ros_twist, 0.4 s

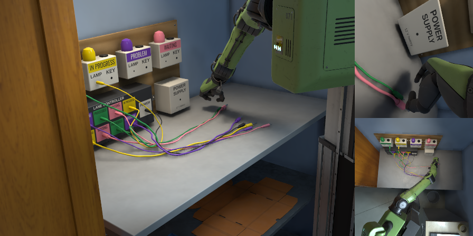R -12 -816 859, -43 -33 -84, 65 -75 -4, 14, tips 18 27 107, 17 67 108, 6 43 74, -10 40 66. Base. Camera 587 816 1455, -24 -90 -36, -96 28 -6

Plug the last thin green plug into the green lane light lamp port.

twist: {linear: {x: -0.006, y: 0.000, z: -0.006}, angular: {x: 0.14, y: -0.11, z: 0.06}}
gripper: {position: 0.004}
thumb: {thumb_x: 0.000, thumb_y: 0.013, thumb_z: -0.006}
index: {index_x: 0.001, index_y: -0.013, index_z: -0.005}
middle: {middle_x: 0.000, middle_y: 0.000, middle_z: -0.003}
ring: {ring_x: 0.000, ring_y: 0.000, ring_z: 0.000}
cmd_vel: {linear: {x: 0.000, y: 0.000}, angular: {z: 0.000}}
